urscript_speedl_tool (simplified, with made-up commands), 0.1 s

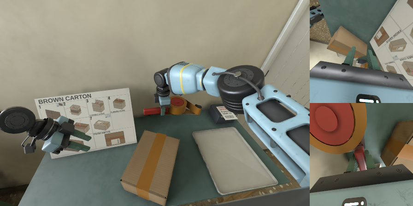R 40 487 506, -1 100 0, 16 0 -99, 22. L -258 428 271, 56 81 16, -26 -1 97, 35. Base. Head -9 40. Camera 621, 0 65 76, 100 0 0

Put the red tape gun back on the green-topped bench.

right: speedl(in_tool([-0.002, 0.002, 0.212, 0.00, 0.00, 0.00]), a=5)
right: rq_move(255)
left: speedl(in_tool([0.000, 0.000, 0.000, 0.00, 0.00, 0.00]), a=5)
left: rq_move(174)
set_base([0.000, 0.000, 0.00])
set_head([0.00, 0.00])
